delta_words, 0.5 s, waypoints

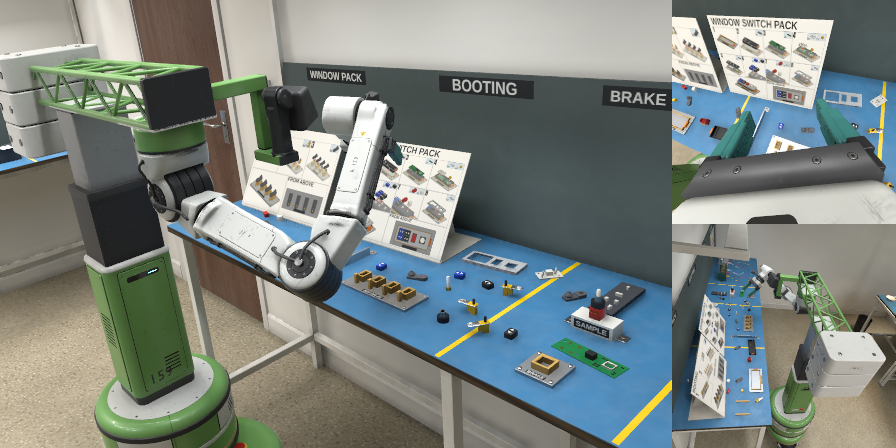R 60 400 1401, 31 63 71, 92 -2 -39, 86. Base. Camera 1581, -4 37 93, 100 10 0

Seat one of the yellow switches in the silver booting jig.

R right 87 down 59 near 74 tipnear 27 cw 19 tipleft 10 close 50
